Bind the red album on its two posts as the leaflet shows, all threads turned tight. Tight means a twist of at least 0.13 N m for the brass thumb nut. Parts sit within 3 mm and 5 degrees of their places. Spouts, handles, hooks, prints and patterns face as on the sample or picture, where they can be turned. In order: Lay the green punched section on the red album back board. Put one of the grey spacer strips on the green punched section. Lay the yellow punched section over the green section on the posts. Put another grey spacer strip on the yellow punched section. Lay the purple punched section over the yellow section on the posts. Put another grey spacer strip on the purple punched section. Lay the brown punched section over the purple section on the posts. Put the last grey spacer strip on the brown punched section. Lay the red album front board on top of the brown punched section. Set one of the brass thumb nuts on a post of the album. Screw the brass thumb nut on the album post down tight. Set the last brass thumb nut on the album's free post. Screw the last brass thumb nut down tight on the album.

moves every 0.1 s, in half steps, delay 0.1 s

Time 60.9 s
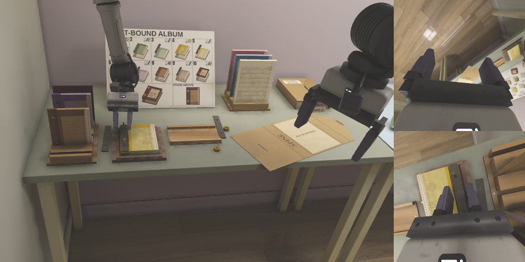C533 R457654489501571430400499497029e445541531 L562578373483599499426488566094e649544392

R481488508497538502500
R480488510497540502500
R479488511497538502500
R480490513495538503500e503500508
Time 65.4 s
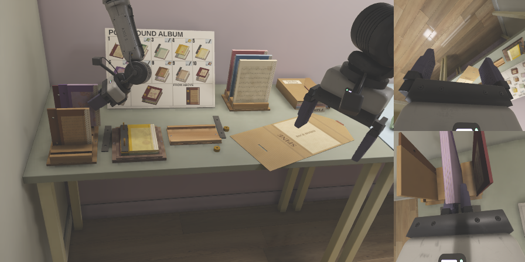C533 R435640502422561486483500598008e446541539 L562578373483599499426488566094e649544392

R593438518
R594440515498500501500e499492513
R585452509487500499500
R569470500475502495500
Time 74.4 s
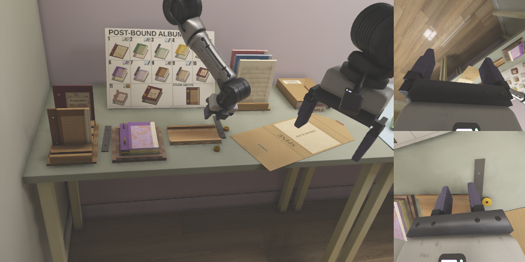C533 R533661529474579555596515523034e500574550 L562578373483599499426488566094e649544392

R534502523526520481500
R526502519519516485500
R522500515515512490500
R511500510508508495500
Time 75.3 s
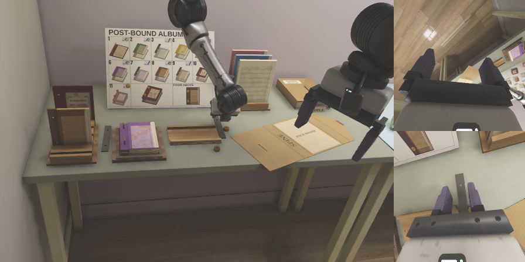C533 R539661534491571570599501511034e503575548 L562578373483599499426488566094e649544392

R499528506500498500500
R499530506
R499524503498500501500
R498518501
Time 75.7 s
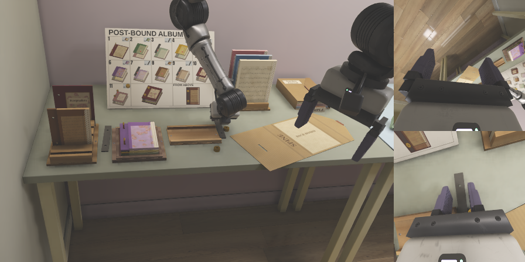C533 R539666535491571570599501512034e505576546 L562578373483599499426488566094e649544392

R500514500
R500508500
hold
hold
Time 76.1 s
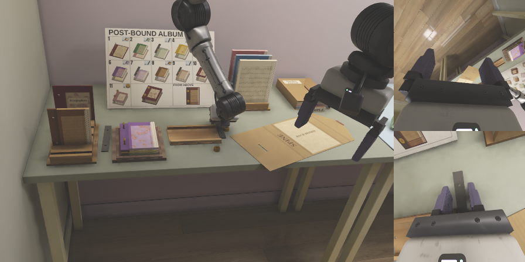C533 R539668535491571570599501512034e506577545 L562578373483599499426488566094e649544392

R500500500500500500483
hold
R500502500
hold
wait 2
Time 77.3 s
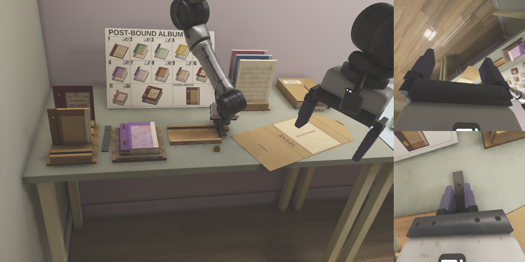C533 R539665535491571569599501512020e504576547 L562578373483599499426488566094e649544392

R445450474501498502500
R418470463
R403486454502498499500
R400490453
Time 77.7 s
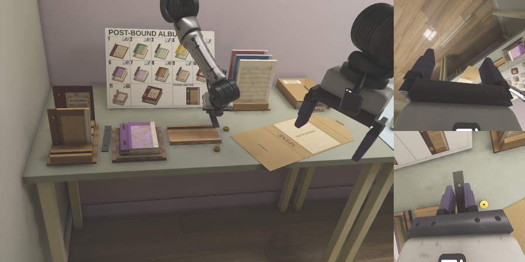C533 R526655529490571569599502513020e491572549 L562578373483599499426488566094e649544392

R401492455502498499500
R402492452500496500500
R400490453
R401490455
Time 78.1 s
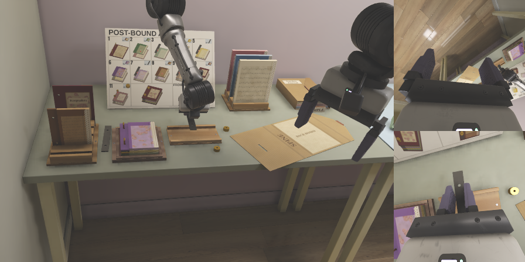C533 R506653519489571570599501515020e481569544 L562578373483599499426488566094e649544392

R401490455500498500500
R403492454
R403492454500498500500
R403492454500498500500
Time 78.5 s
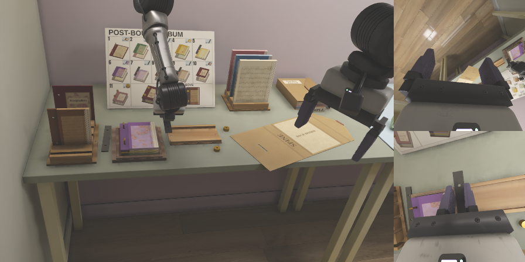C533 R485651510489571569599501516020e473566538 L562578373483599499426488566094e649544392

R404490455
R407492456500498500500
R420496462
R436500468500498500500
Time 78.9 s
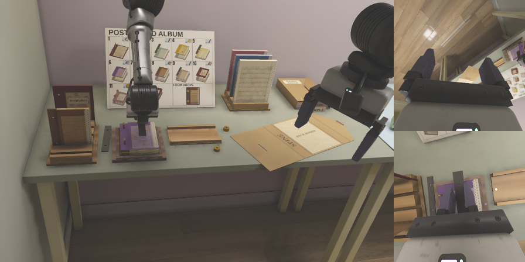C533 R468649502488571570599500516020e468564532 L562578373483599499426488566094e649544392

R458510480
R472518487
R488516496
R496506498
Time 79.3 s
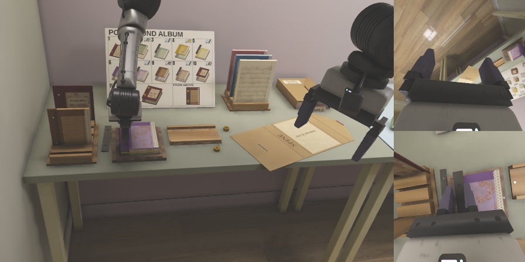C533 R458652497488571570599500517020e467564525 L562578373483599499426488566094e649544392

hold
hold
hold
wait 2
R500506500
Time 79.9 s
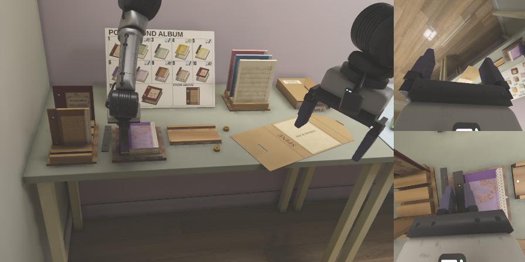C533 R457652497487571569598500517020e467564525 L562578373483599499426488566094e649544392

R498512501498498501500
R498516501
R498514501
R500512500
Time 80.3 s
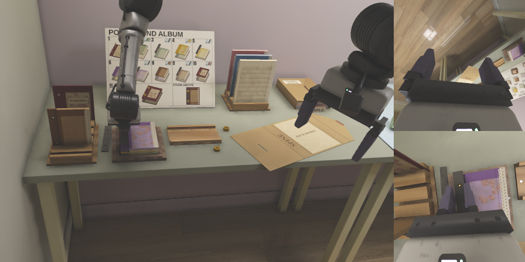C533 R457654497486571569598501518020e468565524 L562578373483599499426488566094e649544392

R502510499
R502508499
hold
R500500500
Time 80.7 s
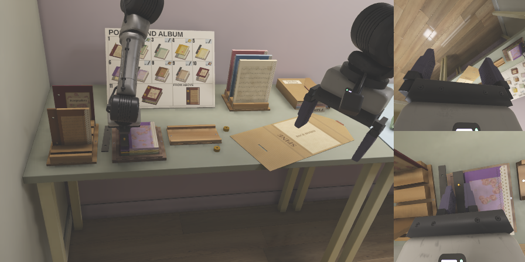C533 R457656497487571569598501518020e469566523 L562578373483599499426488566094e649544392

hold
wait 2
R500508500
R500514500500500500510
R502512499500500500509
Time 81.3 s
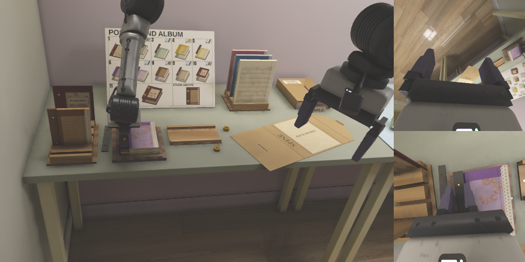C533 R457657497487571569598501518020e469566523 L562578373483599499426488566094e649544392

hold
hold
hold
hold
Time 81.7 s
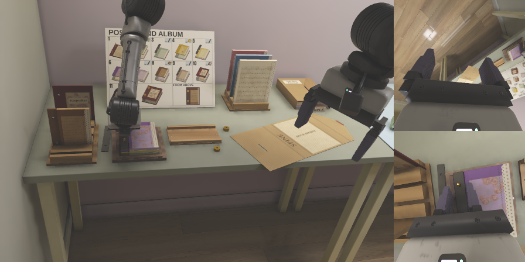C533 R457658497487571569598501518029e470567522 L562578373483599499426488566094e649544392

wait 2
R497486499500496500500
R495474496501488502500
R488472493501476502500
R486482490501466502500e479486501
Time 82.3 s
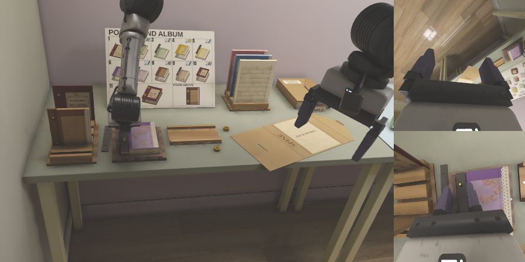C533 R456654496480571568596502526029e467565524 L562578373483599499426488566094e649544392

R485488488501462502500
R482488488502460503500
R483488485504458502500
R483488485504458502500
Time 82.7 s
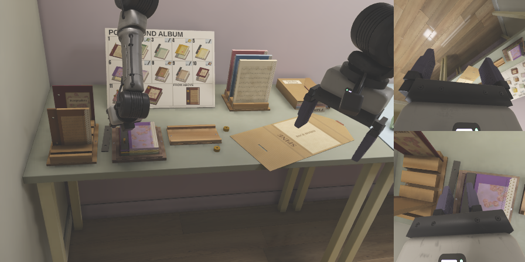C533 R453652494463570561587503549029e465563524 L562578373483599499426488566094e649544392

R483488485502460503500
R484488487501460502500
R486490485501460502500
R483490485502460503500
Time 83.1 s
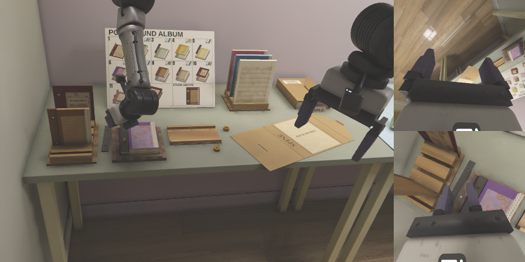C533 R450649491446568549569503572029e462561524 L562578373483599499426488566094e649544392

R485490484502458503500
R485488484502458503500
R485488484501460502500
R486488483501460502500
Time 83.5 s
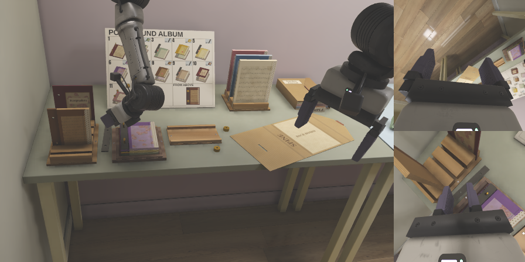C533 R446647487431566530542503591029e458557526 L562578373483599499426488566094e649544392

R486488483502460503500
R487488484502458503500
R486490483504458502500
R486488483504460502500
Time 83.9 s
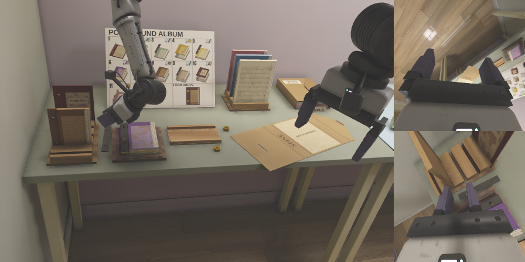C533 R444645484425565512517502598029e455555527 L562578373483599499426488566094e649544392

R488490482501460502500
R490490485501462502500
R492492488501470502500
R493492490501478502500
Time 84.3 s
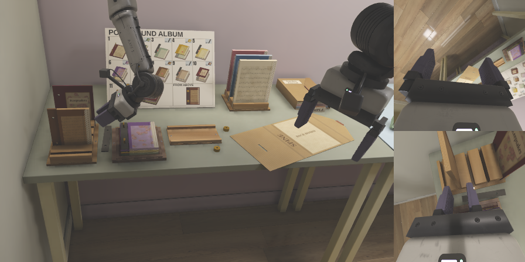C533 R442642480423563491488500599029e451550530 L562578373483599499426488566094e649544392

R497496495500488500500
hold
hold
hold
R500500500
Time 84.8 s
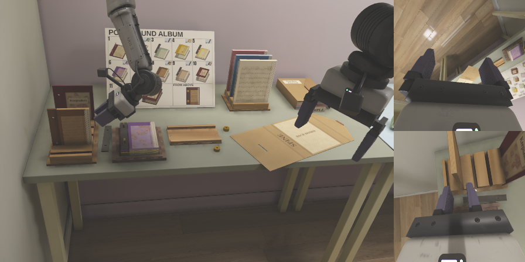C533 R441642480424563486483500598029e451549530 L562578373483599499426488566094e649544392

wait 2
R486510497
R472522494
R464530492
R462532494
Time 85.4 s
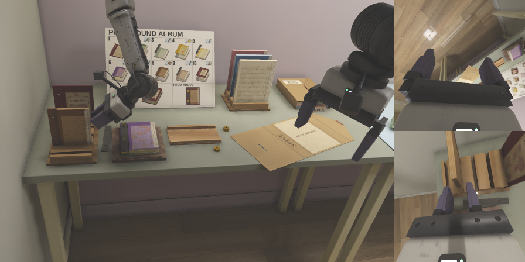C533 R437646479424563487483500598029e451550528 L562578373483599499426488566094e649544392

R465530494
R468524495500500500478
R481516496
hold
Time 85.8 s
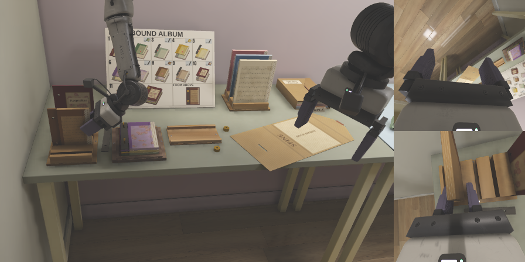C533 R430651478424563487483500598029e453552526 L562578373483599499426488566094e649544392

R497502499
hold
hold
hold
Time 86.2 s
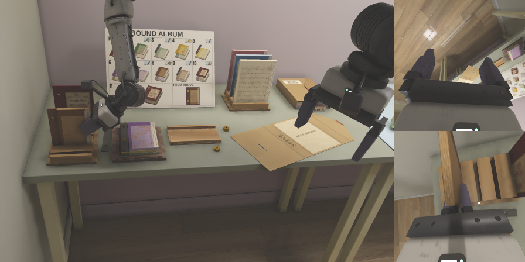C533 R430651478424563487483500598009e453553526 L562578373483599499426488566094e649544392

hold
R500500500500500500497
R500500500500500500506
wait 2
R507482500500500500504e488488503
R517466503e480478510
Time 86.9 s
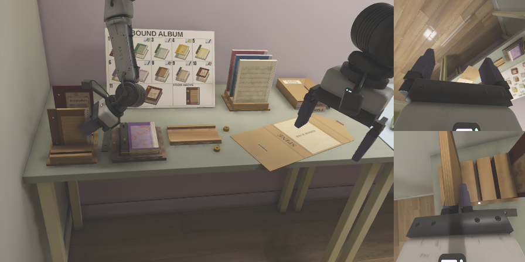C533 R430651478424563487483500598009e453552526 L562578373483599499426488566094e649544392

R528456506
R542456509
R565450512
R582442516
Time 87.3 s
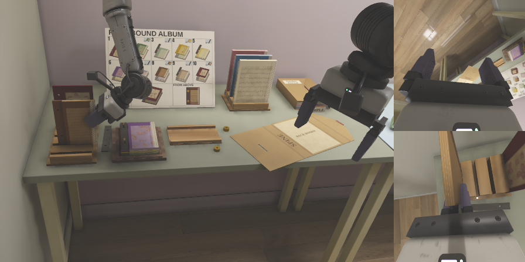C533 R437642479424563487483500598008e449547530 L562578373483599499426488566094e649544392

R594438515
R594440515498500501500
R582454516487500499500
R566470514475502495500
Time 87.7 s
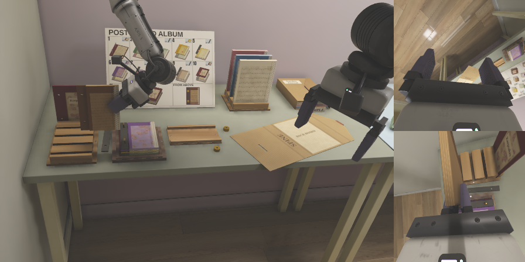C533 R456629482424563486482501598008e449546535 L562578373483599499426488566094e649544392

R545490514466502491500
R525504510463502491500
R515510509460502490500
R514510507460502490500
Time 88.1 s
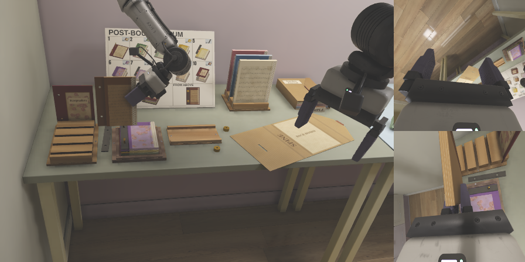C533 R464628484427563474484522596008e450546539 L562578373483599499426488566094e649544392

R514510507460502490500e505500516
R514510507462502489500
R514508507463504491500
R515510509463504491500
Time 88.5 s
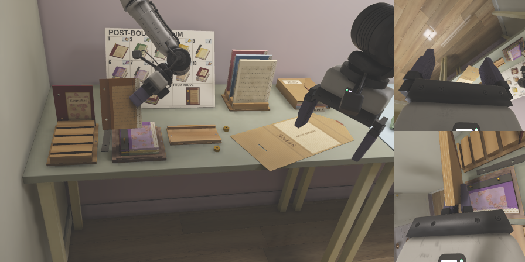C533 R467630486431558458489549586008e452547542 L562578373483599499426488566094e649544392

R517512508460502490500
R515516509460502490500
R514520510463502491500
R515524509463504491500
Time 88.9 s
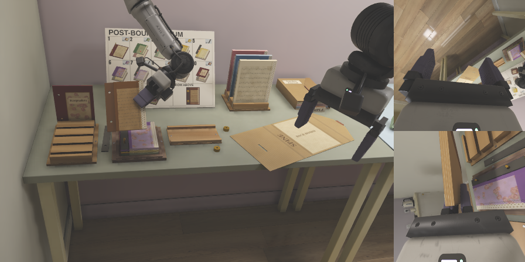C533 R470633488434548443495574567008e457550546 L562578373483599499426488566094e649544392

R515526509460504490500
R515528509460502490500
R514528510462502489500
R514528510462504489500
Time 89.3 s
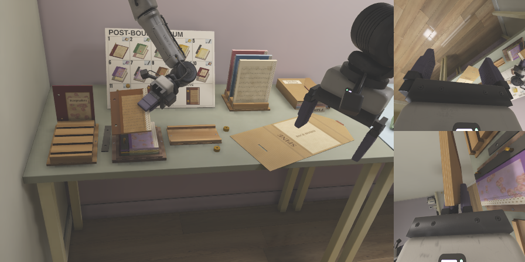C533 R473638490436535432502589545008e463556547 L562578373483599499426488566094e649544392

R514528510462504489500
R517528511463502491500e543538486
R515528512463502491500
R511530510466504491500
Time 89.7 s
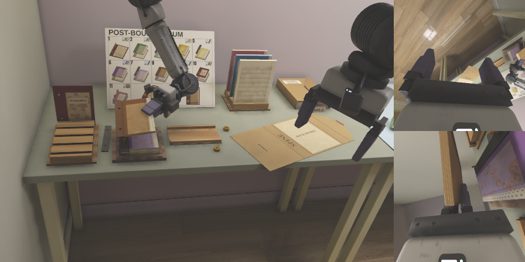C533 R476643492436523426509597522008e470562545 L562578373483599499426488566094e649544392

R509534506474504493500
R505532504485502495500
R503520501
R499508503
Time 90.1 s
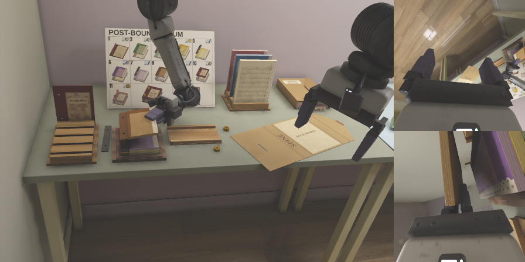C533 R478650493436511424514599503008e481569542 L562578373483599499426488566094e649544392

R499500503500500500500
R500500500
hold
hold
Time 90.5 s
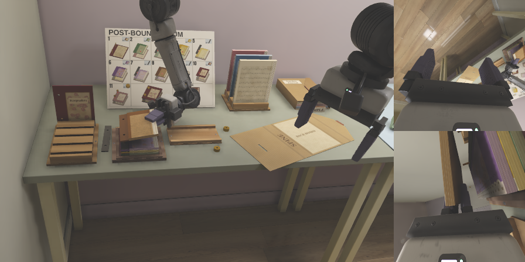C533 R478651493436511424514599503008e481570541 L562578373483599499426488566094e649544392

hold
R500506500499500503500
R500512500
R503514501
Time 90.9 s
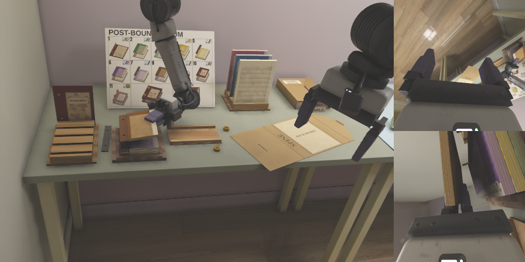C533 R478652493436510424513599502008e481570541 L562578373483599499426488566094e649544392

R501510502
R500510500
R500510500
R500510500
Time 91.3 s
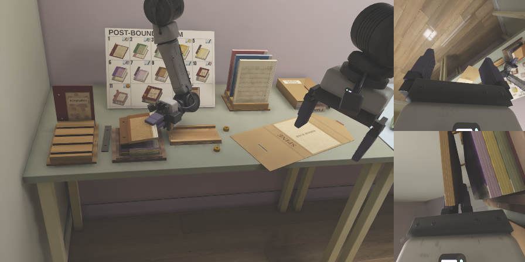C533 R478654493436510424513599502008e484571540 L562578373483599499426488566094e649544392

R498508501
hold
R502502499
hold
R500500500498500501500
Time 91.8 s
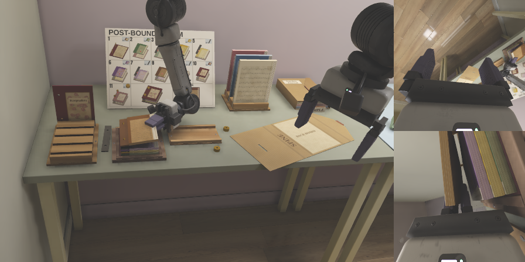C533 R478655493436510424513599502008e486573539 L562578373483599499426488566094e649544392

hold
hold
hold
R500500500501500497500
R500502500501500494500
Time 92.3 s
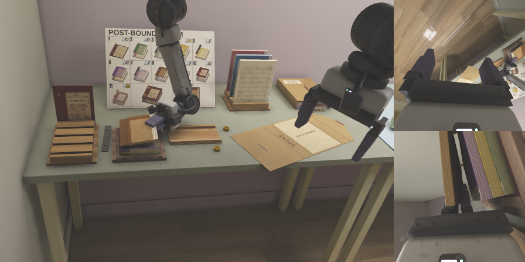C533 R478655493436509424513599502008e486573539 L562578373483599499426488566094e649544392

R498502501501500494500
R498502501501500494510
R500502500502500496508
hold
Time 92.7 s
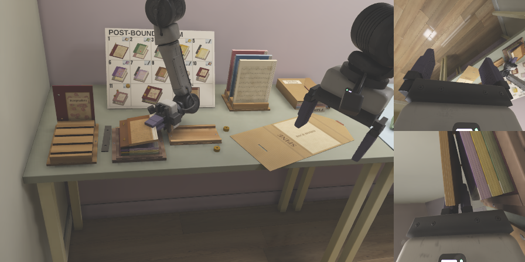C533 R478656493436513424517599503008e485572539 L562578373483599499426488566094e649544392

R499500498500500500500
hold
hold
hold
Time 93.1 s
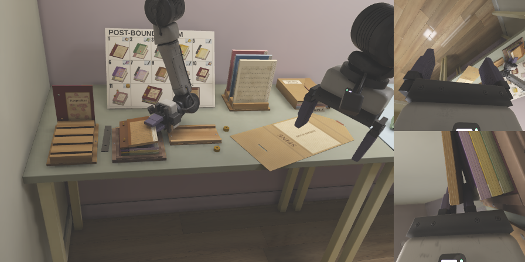C533 R478656493436513424517598503016e485572539 L562578373483599499426488566094e649544392

hold
R514500503
R528500506
R538500506
R536500508
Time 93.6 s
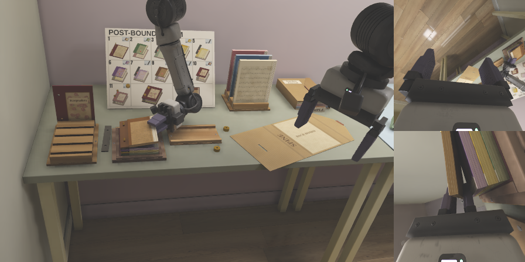C533 R481656494436513424517598503016e486572540 L562578373483599499426488566094e649544392

R535498506
R535492506
R535472506
R529452507502498503518
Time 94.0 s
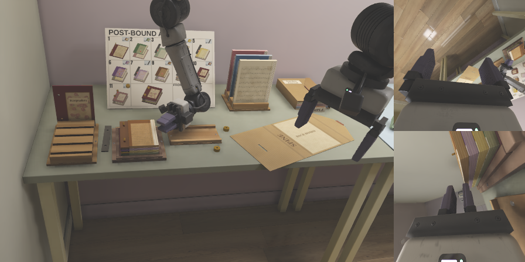C533 R490654495436513424517598503016e488573542 L562578373483599499426488566094e649544392

R508452509508488512500
R486462507511480521500e449474510
R471472507515476526500
R468478506516476528500
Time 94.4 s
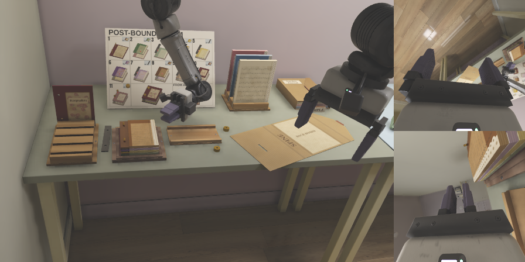C533 R488645497443512419504599512023e478567545 L562578373483599499426488566094e649544392

R468482509518476527500
R467482507518476527500
R467482507518476527500
R469484508518476527500
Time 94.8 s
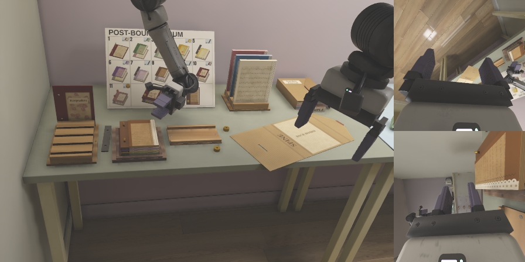C533 R483642498454513412485596522034e472563546 L562578373483599499426488566094e649544392

R469488508516476525500
R468490509516476525500
R468492509518476527500
R468494509518476527500
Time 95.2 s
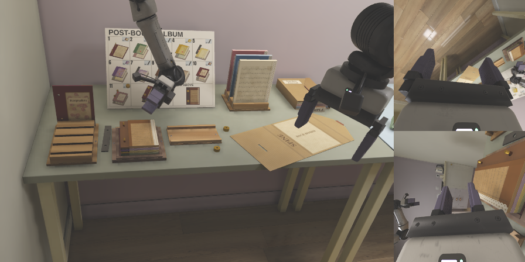C533 R475639500468517407461587529034e462555548 L562578373483599499426488566094e649544392

R469500508518476527500
R468502509516476525500
R468504509516476525500
R469506511518476527500
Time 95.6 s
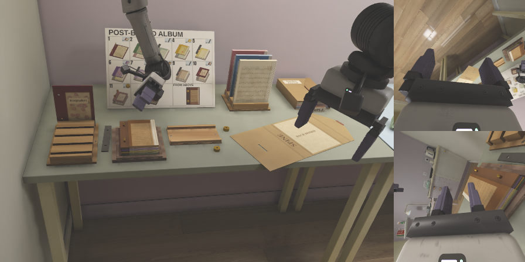C533 R469640502481524405440574531034e457550548 L562578373483599499426488566094e649544392

R468510509518476527500
R468514509518476527500
R466516510518476527500
R467518512518476524500
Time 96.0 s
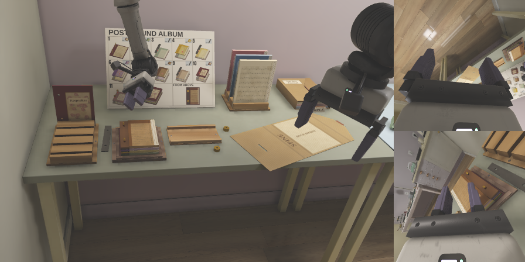C533 R462642504491533406422557527034e453546547 L562578373483599499426488566094e649544392

R469520511518476524500
R466524510518476527500
R467526512518476527500e492500481
R469530511518476527500
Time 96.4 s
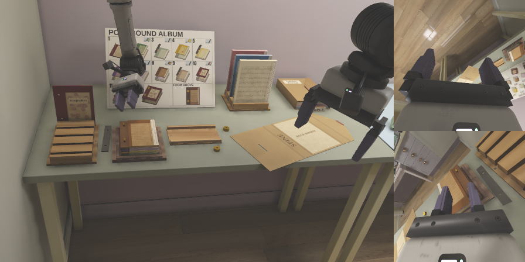C533 R456647507501544410410539518034e451545544 L562578373483599499426488566094e649544392

R466532510518476527500
R467534512516476525500
R467534512516478525500
R466534510518478527500
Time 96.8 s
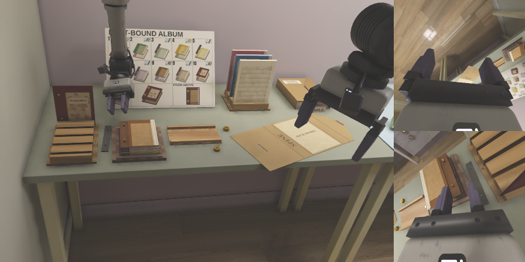C533 R449654509506554416402520506034e452547541 L562578373483599499426488566094e649544392

R467532512519478526500
R467532512518478524500
R475526509513482520500
R483518506510486515500
